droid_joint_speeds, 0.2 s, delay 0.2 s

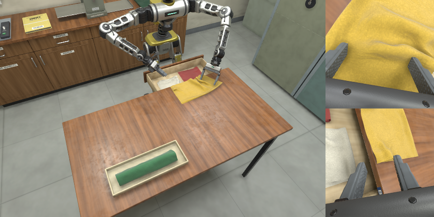R joints 88 78 -118 120 67 -10 134, 441 -216 885, 58 58 -57, 74 -9 66, 45. L joints 98 23 -140 78 -27 14 -51, 570 84 817, 33 -51 -79, -84 -54 0, 100. Torso joints 392. Base. Camera 1465 -711 1845, -59 28 -76, 42 91 1

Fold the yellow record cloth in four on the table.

[-0.52, -0.21, 0.62, -0.08, -0.61, -0.26, 1.20, 0.66, 0.00, 0.00, 0.00, 0.00, 0.00, 0.00, 0.00, 0.09, 0.000, 0.000, 0.000, 0.00]
